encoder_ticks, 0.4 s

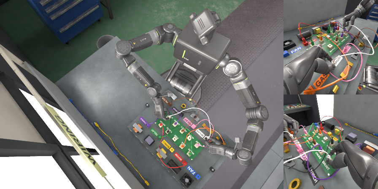R joints 107 31 -109 110 60 -30 93, 483 62 67, -21 56 -80, 94 34 -1, 0, tips 17 36 124, 16 59 125, 7 45 63, -10 43 56, -22 42 51. L joints 49 60 -25 78 114 -93 -22, 462 349 57, -45 -44 -78, -71 70 2, 1, tips 16 -35 124, 16 -58 126, 7 -45 62, -10 -43 56, -22 -42 50. Torso joints 193. Base. Camera 770 60 1169, -27 -20 -94, -56 83 -1
3268,2397,807,3305,2725,1710,3108,0,17,36,124,16,59,125,7,45,63,-10,43,56,-22,42,51,2608,2732,1761,2931,3340,990,1797,1,16,-35,124,16,-58,126,7,-45,62,-10,-43,56,-22,-42,50,193,0,0,2048

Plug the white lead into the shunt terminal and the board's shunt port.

3271,2395,805,3302,2734,1710,3103,1,18,35,124,17,60,125,7,45,63,-10,43,56,-22,42,51,2607,2732,1761,2932,3341,991,1798,3,15,-32,124,16,-61,125,6,-44,69,-10,-41,62,-21,-40,56,193,0,0,2048
